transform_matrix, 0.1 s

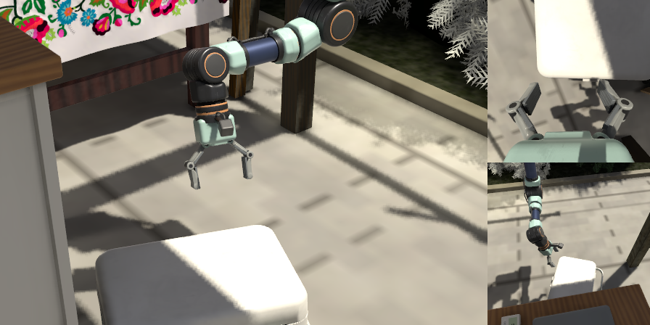R 332 65 449, 12 37 -92, 94 -33 -1, 96. Base. Camera 1118 1077 1277, -55 -66 -52, -77 63 1
matrix: 0.307 0.944 0.120 0.332 0.868 -0.329 0.372 0.065 0.390 -0.010 -0.921 0.449; gripper: 0.096
base: 0.000 0.000 0.000

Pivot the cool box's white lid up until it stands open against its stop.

matrix: 0.320 0.937 0.138 0.352 0.861 -0.348 0.370 0.027 0.395 0.000 -0.919 0.420
